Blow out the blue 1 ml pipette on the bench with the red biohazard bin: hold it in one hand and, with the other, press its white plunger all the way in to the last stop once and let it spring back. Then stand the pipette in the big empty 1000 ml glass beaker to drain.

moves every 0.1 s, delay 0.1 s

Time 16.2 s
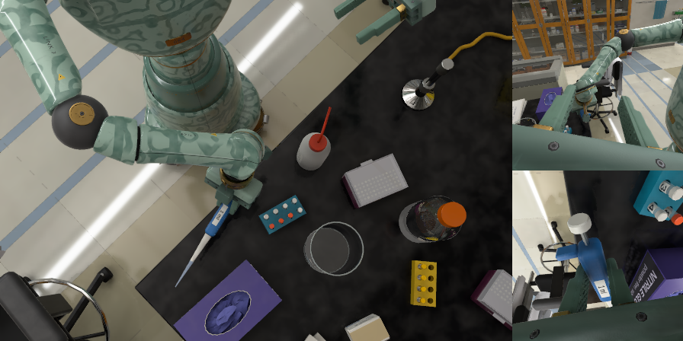C579 R485768283484592465584494446023e426693309 L539681345419521446452528583040e576716430

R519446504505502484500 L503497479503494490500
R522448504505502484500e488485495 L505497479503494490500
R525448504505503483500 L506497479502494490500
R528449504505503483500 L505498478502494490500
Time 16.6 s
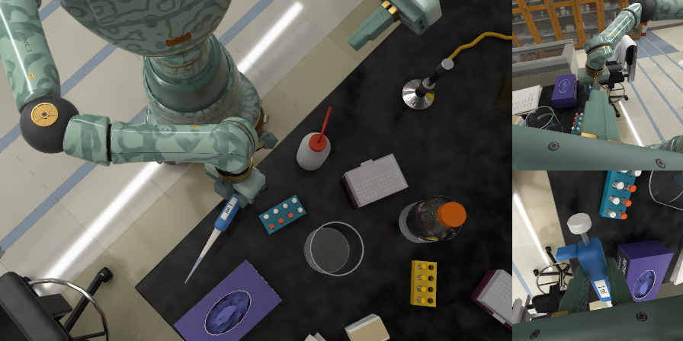C579 R493745284504596471579479443023e419683306 L541680336427534441450532580000e580707425

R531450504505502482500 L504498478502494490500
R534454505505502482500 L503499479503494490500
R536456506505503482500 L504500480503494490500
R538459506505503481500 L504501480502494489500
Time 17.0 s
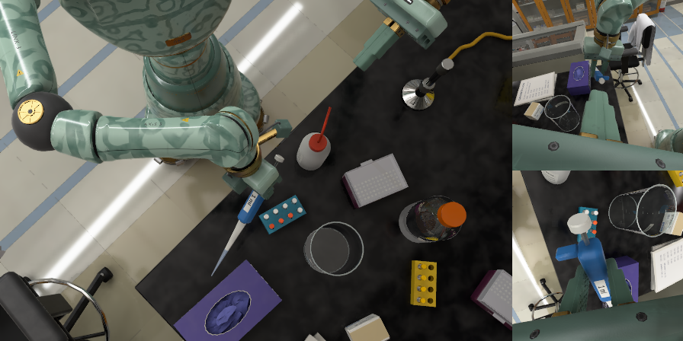C579 R506725286527594478570465437023e419678306 L543680327438546437448536577000e581701417

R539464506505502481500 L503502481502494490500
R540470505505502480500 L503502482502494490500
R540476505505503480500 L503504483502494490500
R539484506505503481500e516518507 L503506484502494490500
